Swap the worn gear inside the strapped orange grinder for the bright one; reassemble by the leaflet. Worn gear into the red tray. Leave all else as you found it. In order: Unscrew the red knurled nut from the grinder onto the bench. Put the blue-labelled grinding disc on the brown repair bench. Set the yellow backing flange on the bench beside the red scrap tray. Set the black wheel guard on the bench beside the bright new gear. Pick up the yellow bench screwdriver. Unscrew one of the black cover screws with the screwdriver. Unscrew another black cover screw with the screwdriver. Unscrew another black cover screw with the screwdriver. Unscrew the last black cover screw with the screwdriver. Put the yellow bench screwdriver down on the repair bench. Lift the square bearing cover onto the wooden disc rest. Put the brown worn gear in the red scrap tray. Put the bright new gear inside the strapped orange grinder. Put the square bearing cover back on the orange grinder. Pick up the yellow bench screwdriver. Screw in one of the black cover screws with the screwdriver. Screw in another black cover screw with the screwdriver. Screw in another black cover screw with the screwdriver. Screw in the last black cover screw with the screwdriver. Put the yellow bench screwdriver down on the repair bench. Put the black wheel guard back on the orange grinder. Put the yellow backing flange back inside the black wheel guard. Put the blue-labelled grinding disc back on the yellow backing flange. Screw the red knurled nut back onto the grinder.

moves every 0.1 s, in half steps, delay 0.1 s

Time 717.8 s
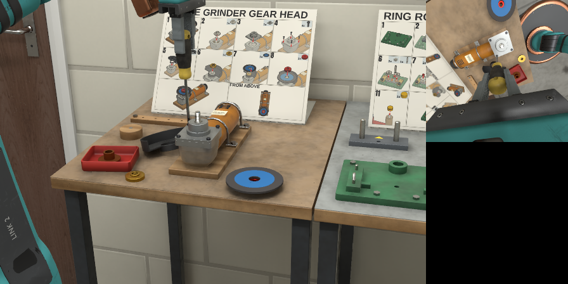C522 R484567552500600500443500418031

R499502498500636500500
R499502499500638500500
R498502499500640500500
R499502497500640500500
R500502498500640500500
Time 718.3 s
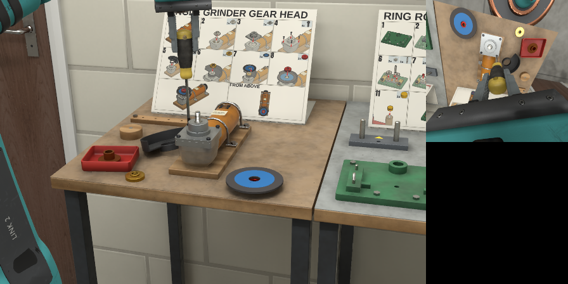C522 R484567552500600500400500507031

R500502498500638502500
R499502498500638500500
R499502498500638500500
R499502498500640500500
R498502499500640500500
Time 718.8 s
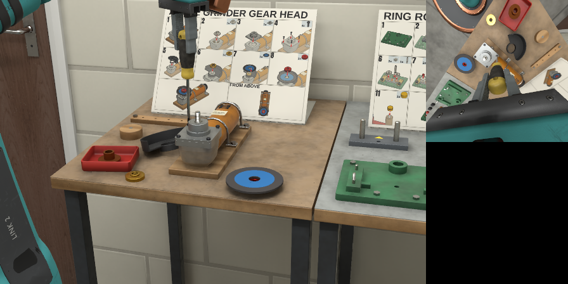C522 R484567552500600500455500589031

R499502497500640500500
R499502498500640500500
R500502498500640500500
R500502498500638502500
R499502498501638502500
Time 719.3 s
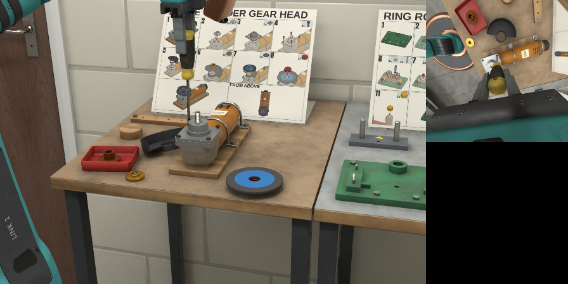C522 R484567552500600500555500583031

R498502497500640500500
R497502497500640500500
R499502497500640500500
R499502497502632501500
R500502498500592500500
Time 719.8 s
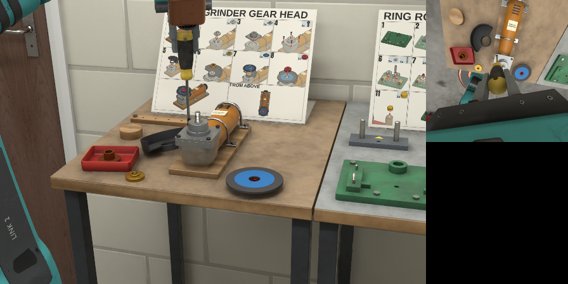C522 R484567552500600500600500495031

R500502498500548500500
hold
hold
hold
R499494498500486500500
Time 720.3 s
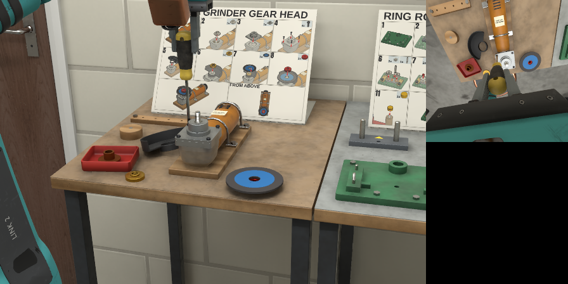C522 R484567552500600500597500475031

R499486498500466500500
R500486498500428500500
R500490498502396500500
R500494498502372500500
R498496498500366500500
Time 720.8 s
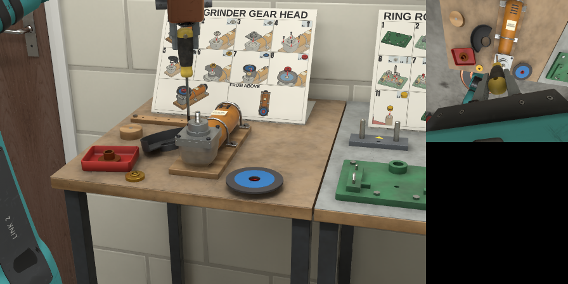C522 R484565552500600500595500531031

R498496499500364500500
R498498499500364500500
R499498499501362499500
R499498498502362499500
R499496498502362499500
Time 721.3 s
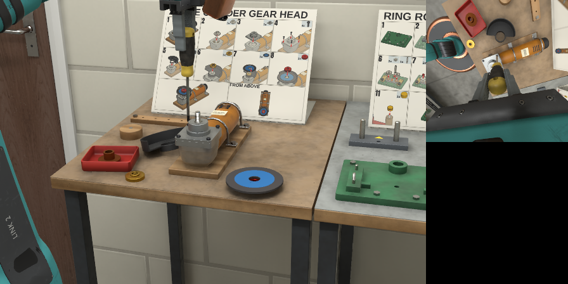C522 R484565552500600500521500598031

R498498498500364500500
R498498498500364500500
R498498498500362500500
R499496497500362500500
R500496497500362500500
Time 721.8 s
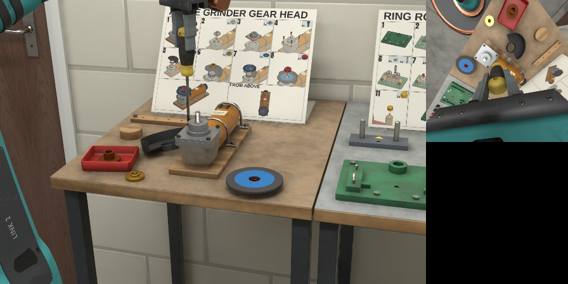C522 R484565552500600500426500567031

R497498497501364501500
R498498497501364502500
R499498496501364502500
R500498498500362500500
R498498498500362500500
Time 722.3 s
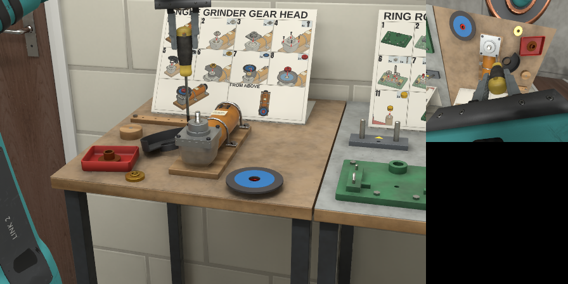C522 R484565552500600500408500460031

R499498497500362500500
R499496497500364500500
R500498497500370500500
R500506497500410500500
R498512496500460500500
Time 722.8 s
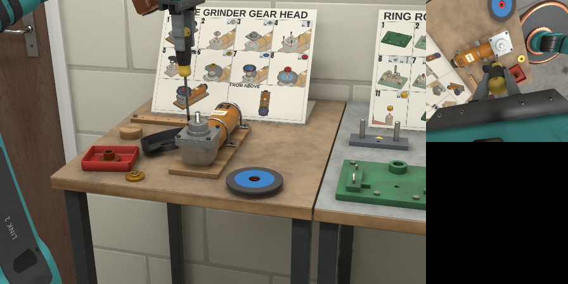C522 R484566552500600500470500404031

R499512498500532500500
R499506498500588500500
R499502498500622500500
R499502498500634500500
R499502498500638500500
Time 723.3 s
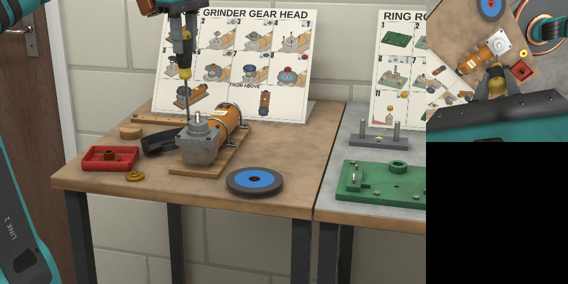C522 R484567552500600500424500435031

R498502499500640500500
R498502499500640500500
R499502498500638500500
R500502498500638500500
R500502498500638502500
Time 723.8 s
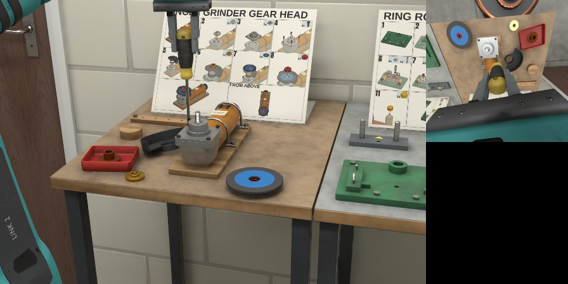C522 R484567552500600500406500533031

R499502498501640502500
R499502498500640500500
R499502499500640500500
R498502499500638500500
R499502497500638500500
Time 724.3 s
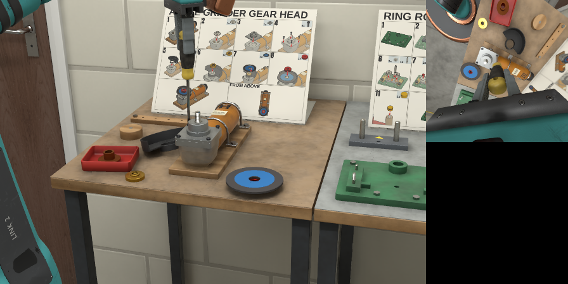C522 R484567552500600500482500598031

R498502498500638500500
R500502498500640502500
R500502498500640502500
R499502498501640502500
R499502498500640500500
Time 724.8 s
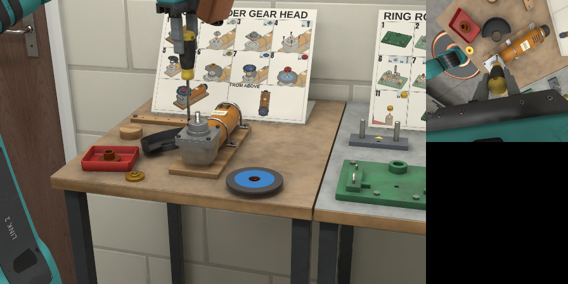C522 R484567552500600500576500565031

R498502499500638500500
R499502497500630500500
R499502498502592501500
R500502498502550500500
R500502498
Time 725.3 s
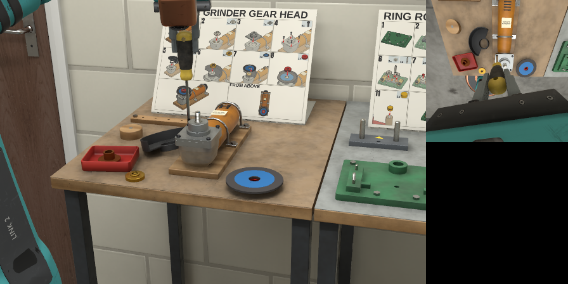C522 R484567552500600500600500490031

hold
hold
R500494498500484500500
R500486498500464500500
R500486498500428500500
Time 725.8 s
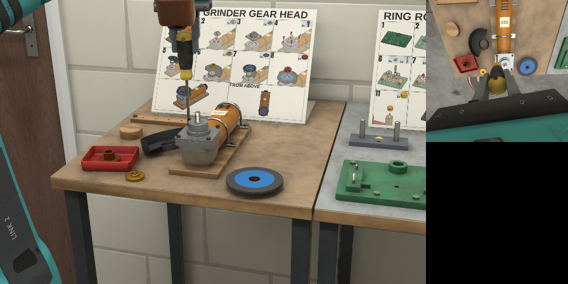C522 R484567552500600500600500497031

R498490498500396500500
R498494498500372500500
R500496500500364500500
R500496500500364500500
R500498500501364498500
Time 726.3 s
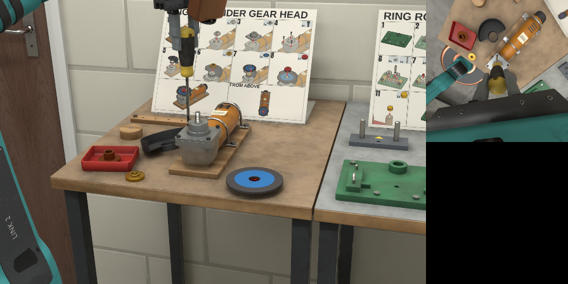C522 R484565552500600499564501577031

R499498498502364499500
R498498496502362499500
R498498499500362500500
R498498498500362500500
R498496498500364500500
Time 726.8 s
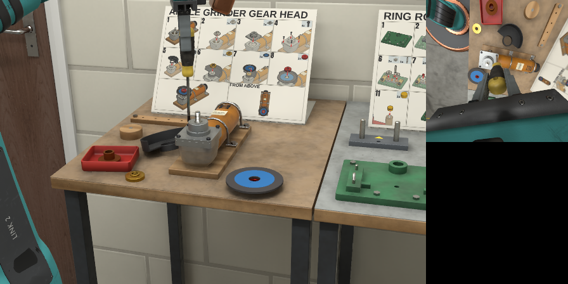C522 R484566552501600500466500594031

R499496497500364500500
R498496496500364500500
R497498497501362501500
R498498497501362502500
R499498498501362502500
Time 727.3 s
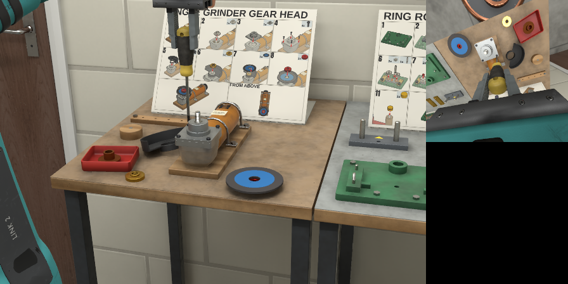C522 R484566552500600500402500518031

R500498498500364500500
R500498498500364500500
R499498496500364500500
R500496496500362500500
R498496496500362500500
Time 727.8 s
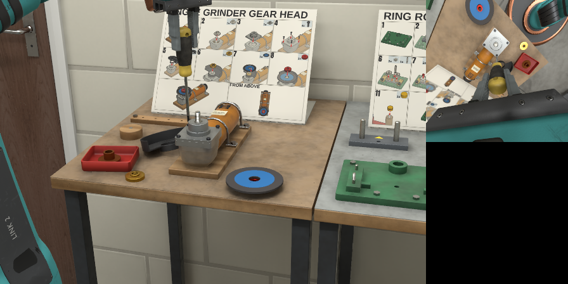C522 R484566552500600500435500424031

R500498497500370500500
R499506498500410500500
R499514498500462500500
R500512498498532500500
R498506498498586500500
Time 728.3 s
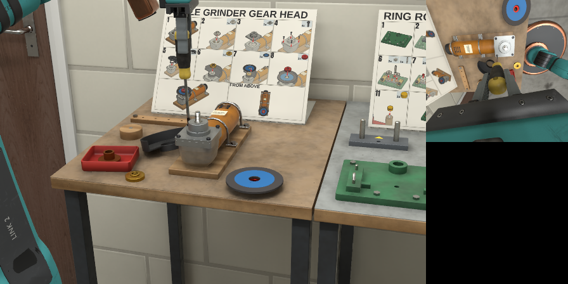C522 R484567552500600500482500402031

R498502498500622500500
R497502499500634500500
R499502498500638500500
R499502499500638500500
R500502497500638500500
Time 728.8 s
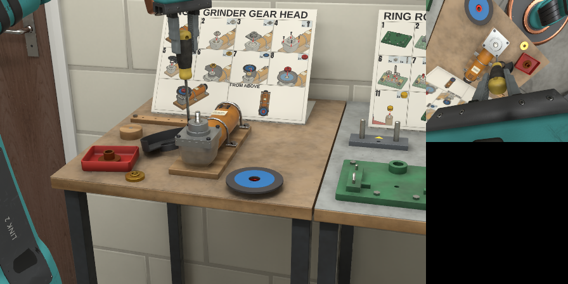C522 R484567552500600500409500459031

R499502497500640500500
R498502498500640500500
R500502498500640500500
R500502498500638502500
R499502498501638502500
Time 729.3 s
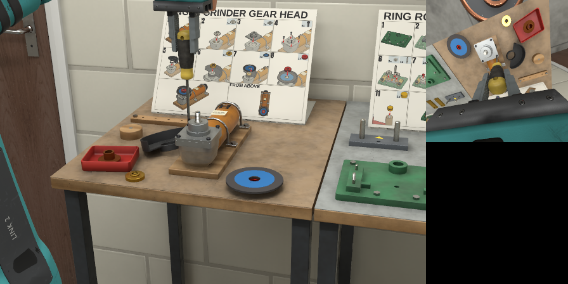C522 R484567552500600500419500558031

R499502498500638500500
R499502499500640500500
R498502499500640500500
R499502497500640500500
R500502498500638502500
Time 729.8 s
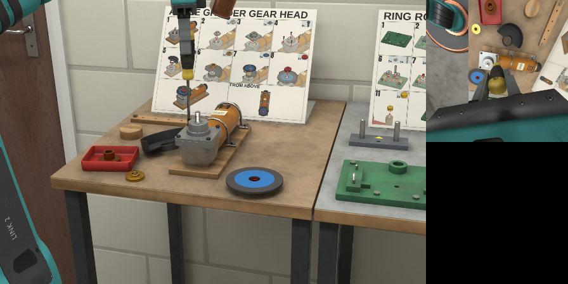C522 R484567552501600500510500600031

R500502498500638502500
R499502498501638502500
R499502498500640500500
R499502498500640500500
R498502499500632500500
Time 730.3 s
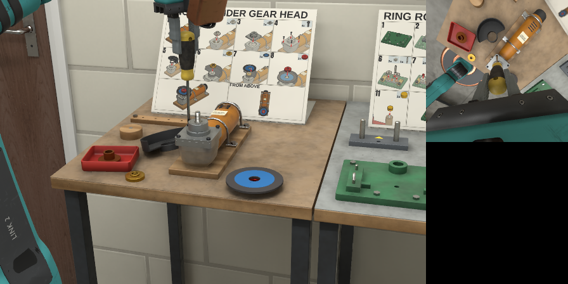C522 R484567552500600500591500542031

R499502497500592500500
R499502498502548500500
hold
hold
hold
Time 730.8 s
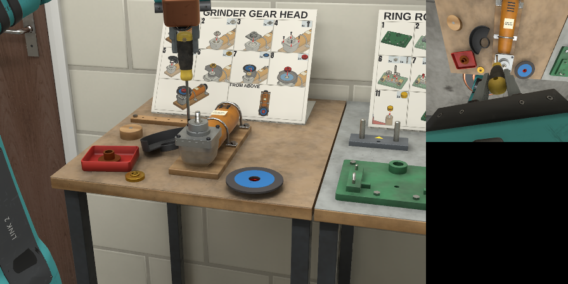C522 R484567552500600500600500502031

R500494498500486500500
R500486498500464500500
R500486498500428500500
R498490498500394500500
R498494500500374500500
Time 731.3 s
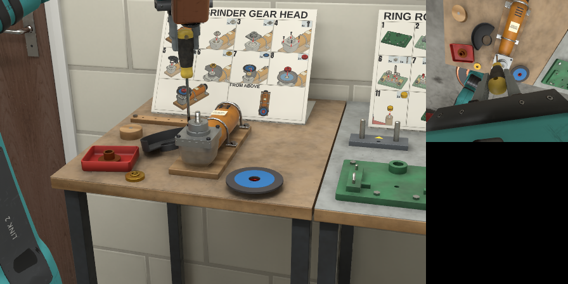C522 R484566552500600500592500539031

R498496499500366500500
R500496500500364500500
R499498499501362499500
R499498498502362499500
R499498498502362499500
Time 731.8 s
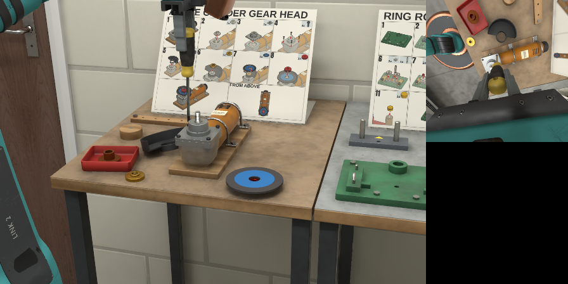C522 R484566552500600500514500599031

R498496498500364500500
R498498498500364500500
R499498498500364500500
R499498497500362500500
R498496496500362500500
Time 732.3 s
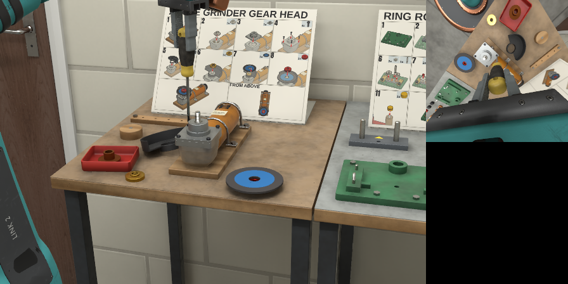C522 R484566552501600500422500562031

R498496497501362502500
R498498496501364502500
R500498498500364500500
R500498498500364500500
R498496498500362500500
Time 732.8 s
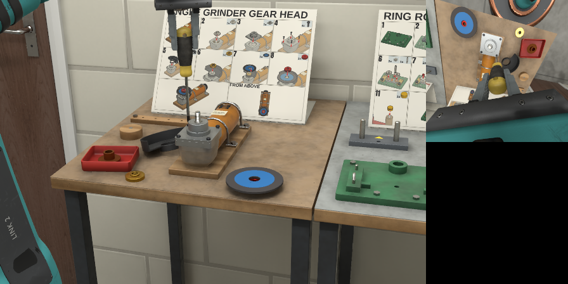C522 R484566552500600500407500463031

R499498497500362500500
R498498496500362500500
R499498496500364500500
R500498496500370500500
R501506497500410500500
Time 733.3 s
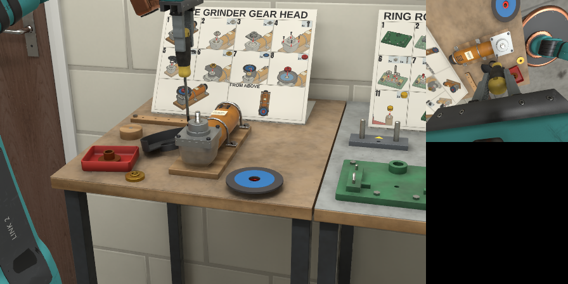C522 R484566552500600501484500401031

R500512498498460500500
R500512498498532500500
R498506498500588500500
R498502498500622500500
R498502498500634500500
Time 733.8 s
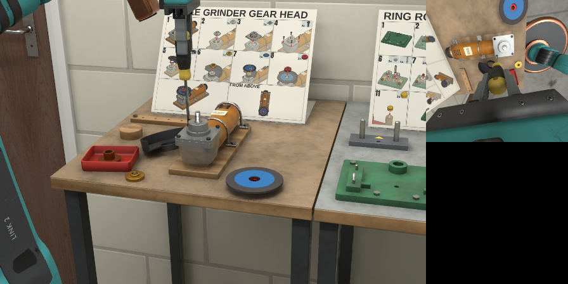C522 R484567552500600500463500407031

R499502498498638501500
R499502498500640500500
R499502499500640500500
R498502499500638500500
R499502497499638502500
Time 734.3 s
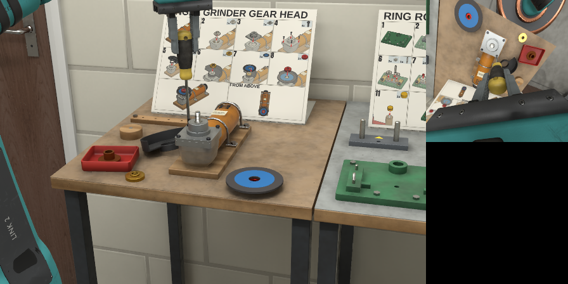C522 R484567552500600500401500485031

R500502498500638502500
R500502498500640502500
R499502498500640500500
R499502498500640500500
R499502498500638500500
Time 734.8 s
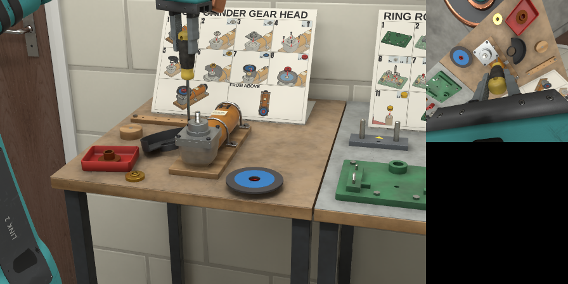C522 R484567552500600500438500578031

R498502499500638500500
R498502499500638500500
R499502498500640500500
R500502498500640502500
R500502498500640502500
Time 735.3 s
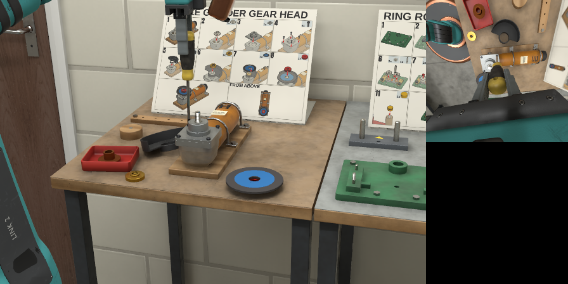C522 R484567552501600500536500593031

R499502498501638502500
R499502498500638500500
R499502499500632500500
R499502497500594500500
hold
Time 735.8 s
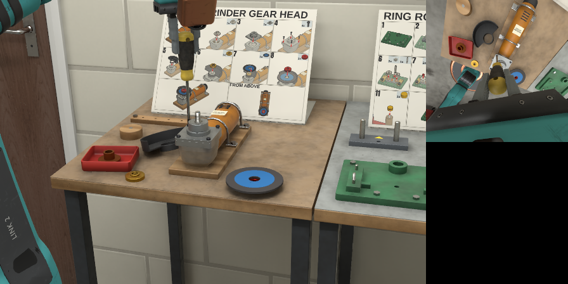C522 R484567552500600499597500523031

hold
hold
R498502498500502500500
hold
hold
R500494498500486500500
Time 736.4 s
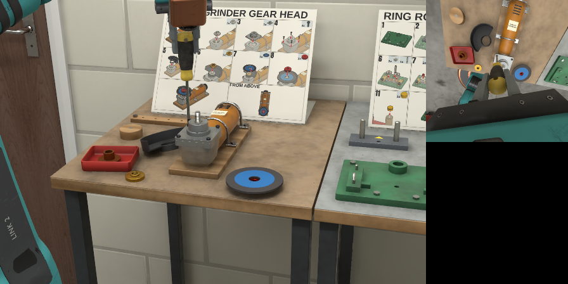C522 R484567552500600500599500516031

R500486498500466500500
R500486500500432500500
R498490500500402500500
R498494499500384500500
R499496497500378500500
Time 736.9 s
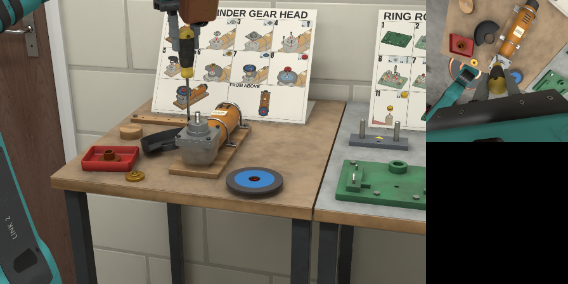C522 R484566552500600500582500557031

R500496497502376501500
R499498498502376499500
R499498498502376499500
R497498499502376499500
R498498498500376500500
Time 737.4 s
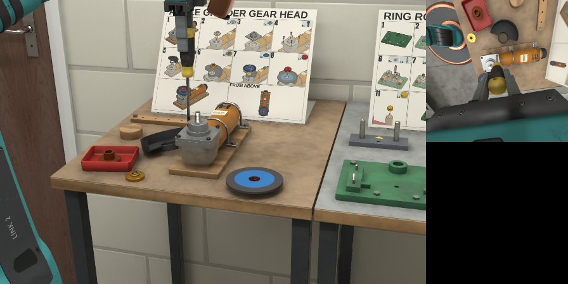C522 R484566552500600500502500600031

R498498498500376500500
R499496498500376500500
R499496497500376500500
R498496499500376500500
R499498499501376501500
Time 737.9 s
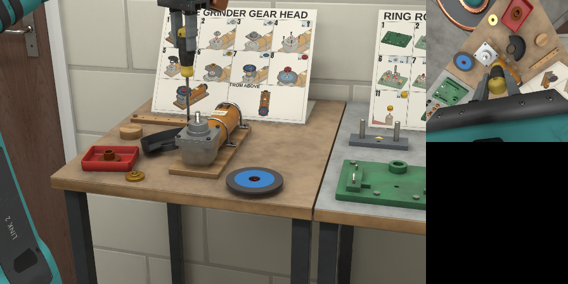C522 R484566552500600500420500560031

R498498497501376502500
R499500496500384500500
R499506496500418500500
R498512498500466500500
R498510498500534500500
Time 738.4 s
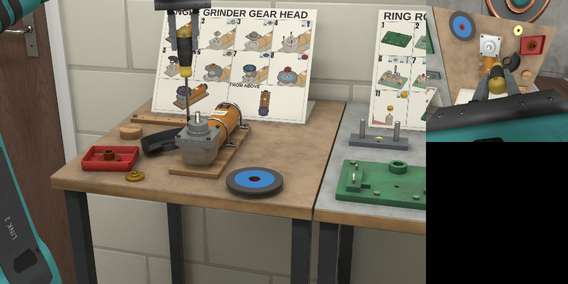C522 R484567552500600500401500484031

R498506498500588500500
R500502498500622502500
R500502498500634502500
R500502498500638502500
R499502498500640500500
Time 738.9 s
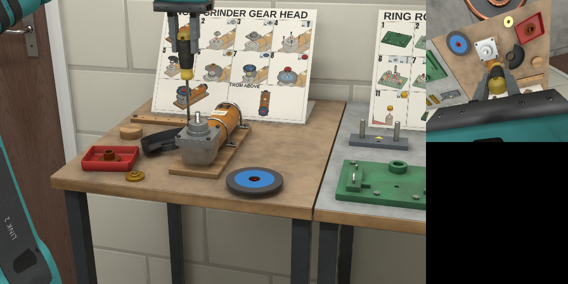C522 R484567552500600500415500552031

R499502498500640500500
R498502499499640502500
R498502499499638502500
R499502498499640502500
R498502498500640500500
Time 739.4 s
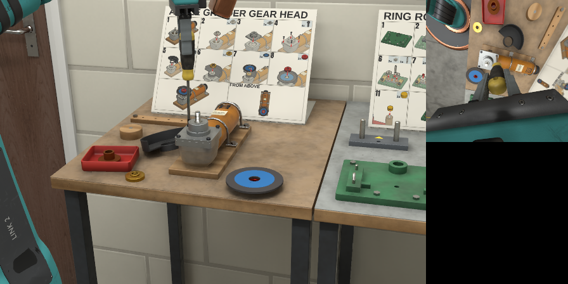C522 R484567552500600500502500600031

R500502498500640502500
R499502498501640502500
R499502498501634502500
R499502499500596500500
R498502499500552500500
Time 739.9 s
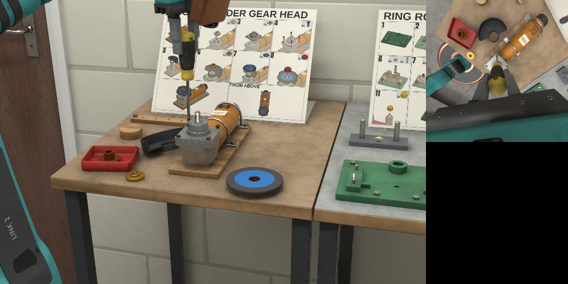C522 R484567552500600500585500552031

hold
hold
hold
R499488497
R501478498502500501500
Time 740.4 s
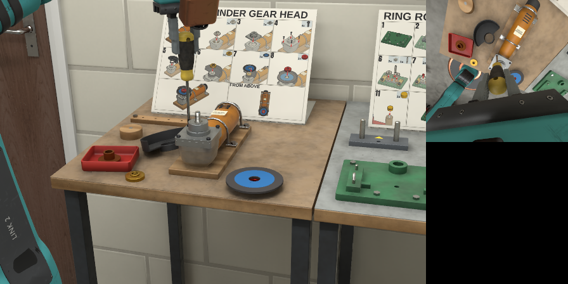C522 R484567552500600499591500542031

R502476496502462501500
R502476496502418501500
R505486496502384501500
R510498497500374500500
R513498496501372499500
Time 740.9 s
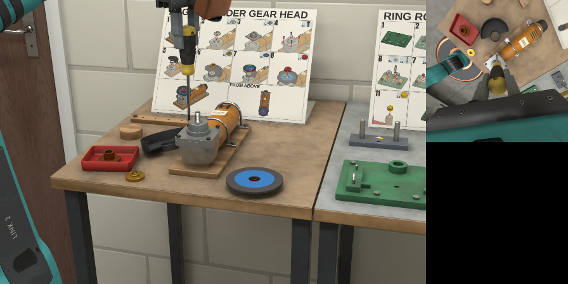C522 R485565551499600500553501585031

R516498495502372499500
R519498493502372499500
R521498492500372500500
R522498491500372498500
R521498490500372498500
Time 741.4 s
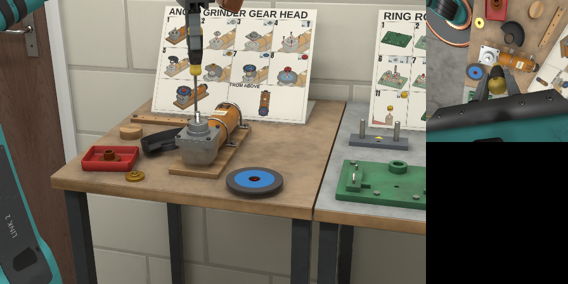C522 R490565551500600500459500591031

R522498490500372500500
R522498489500372500500
R523498489500372500500
R521496489500372500500
R520496490500372500500
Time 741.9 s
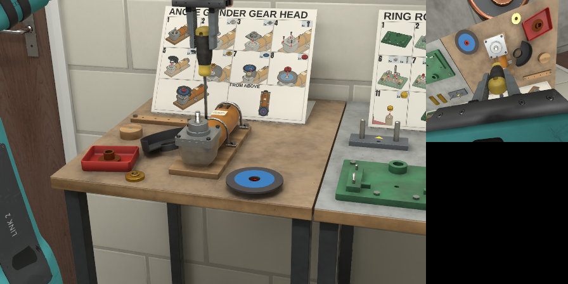C522 R495565549500600500402500518031

R521496490500372500500
R518498492500370500500
R516498493500368500500
R512498492500368500500
R509496494499366502500
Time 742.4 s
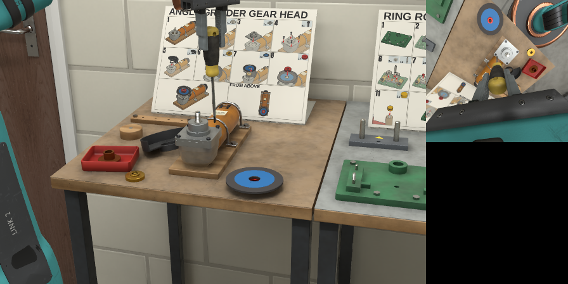C522 R499565547500600500431500427031

R506496495499366501500
R503498498500366500500
R501498497500366500500
R499498496500366500500
R498502498500382500500
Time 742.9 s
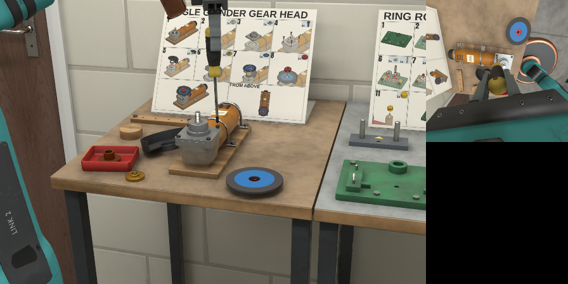C522 R500565547500600500526500403031

R499510498500424500500
R498516499500482500500
R499510497498550499500
R498504499500600500500
R498504499500628500500
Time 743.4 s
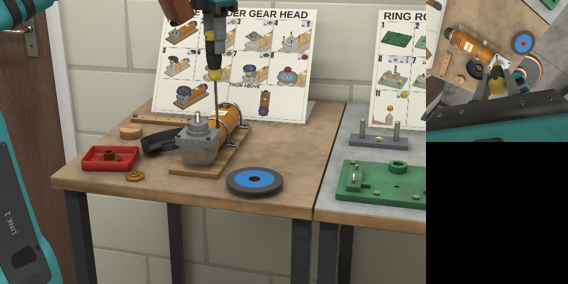C522 R500566547500600500531500405031

R499504497500638500500
R498502498500638500500
R498502498500638500500
R497502499500638500500
R499502498500640500500
